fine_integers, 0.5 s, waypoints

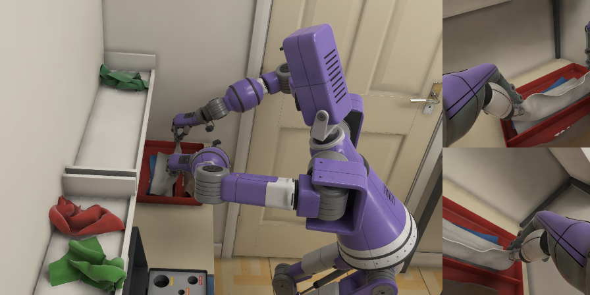R 610 -341 120, 21 -8 -97, 98 0 21, 0, tips 16 43 125, 25 51 126, 5 45 125, -10 43 55. L 568 -148 115, 23 -33 -92, -97 -9 -21, 0, tips 15 -39 125, 25 -47 125, 3 -46 125, -10 -43 56. Base. Camera 242 1267 1305, 10 -80 -59, -98 -19 9
60956,-34126,12000,20780,20675,1283,0,1621,4338,12516,2540,5126,12604,464,4508,12481,-985,4283,5550,56849,-14752,11531,21763,-20644,6152,0,1490,-3911,12485,2463,-4736,12478,314,-4550,12481,-995,-4276,5553,0,0,0

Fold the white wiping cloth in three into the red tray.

60981,-34127,11191,20808,20728,1080,0,1671,6339,11720,2104,3961,12182,457,3817,12030,-982,4233,5584,56832,-14727,10764,21839,-20594,5881,0,1704,-5867,11738,2100,-3953,12135,485,-3888,12093,-990,-4192,5615,5,-16,1
